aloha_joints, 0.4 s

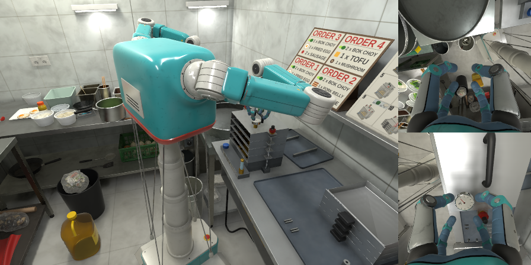R joints 58 50 -55 123 78 -99 151, 361 -181 288, 1 1 -100, 33 -94 -1, 54, tips 0 -34 123, 34 0 123, 0 33 123, -34 0 123. L joints 80 84 -83 127 -86 76 -18, 359 324 321, 0 0 -100, 24 -97 0, 40, tips 0 26 123, 26 0 123, 0 -27 123, -27 0 123. Torso joints 660. Base. Camera -358 -780 746, 48 71 -52, 82 -57 -2
[1.395, 1.465, -1.448, 2.211, -1.494, 1.326, -0.306, 0.31, 0.000, 0.026, 0.123, 0.026, 0.000, 0.123, 0.000, -0.027, 0.123, -0.027, 0.000, 0.123, 1.019, 0.870, -0.961, 2.155, 1.358, -1.733, 2.630, 0.43, 0.000, -0.034, 0.123, 0.034, 0.000, 0.123, 0.000, 0.033, 0.123, -0.034, 0.000, 0.123, 0.660, 0.000, 0.000, 0.000]

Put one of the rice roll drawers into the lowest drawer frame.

[1.395, 1.466, -1.447, 2.211, -1.493, 1.326, -0.306, 0.31, 0.000, 0.027, 0.122, 0.027, 0.000, 0.123, 0.000, -0.027, 0.123, -0.027, 0.000, 0.123, 1.090, 0.895, -0.950, 2.166, 1.445, -1.745, 2.656, 0.42, 0.000, -0.034, 0.123, 0.034, 0.000, 0.123, 0.000, 0.033, 0.123, -0.033, 0.000, 0.123, 0.660, 0.000, 0.000, 0.000]
